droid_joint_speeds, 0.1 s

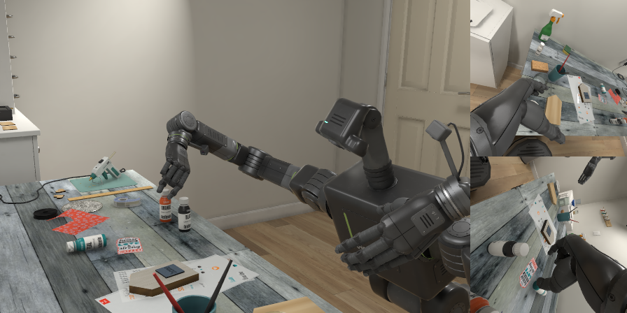R joints -16 90 69 93 128 -83 -91, 505 -446 888, 58 2 -81, -1 100 2, 37, tips 15 10 124, 15 82 126, 6 44 73, -10 40 65, -21 39 59. L joints 88 72 -7 119 113 -92 98, 432 241 998, -2 -88 -47, -90 -19 39, 96, tips 15 12 123, 21 -106 124, 4 -106 125, -13 -107 122, -28 -104 102. Torso joints 55. Camera 1010 806 1304, -49 -84 -23, -87 50 1

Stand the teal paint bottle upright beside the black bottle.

[-0.70, 0.51, 0.23, -0.47, 0.10, 0.51, -0.47, 0.61, 0.000, 0.000, 0.000, 0.000, 0.000, 0.000, 0.000, 0.000, 0.000, 0.000, 0.000, 0.000, 0.000, 0.000, 0.000, 0.12, -0.02, -0.03, -0.02, 0.01, -0.05, 0.03, 0.00, 0.000, 0.000, 0.000, 0.000, 0.000, 0.000, 0.000, 0.000, 0.000, 0.000, 0.000, 0.000, 0.000, 0.000, 0.000, -0.010]
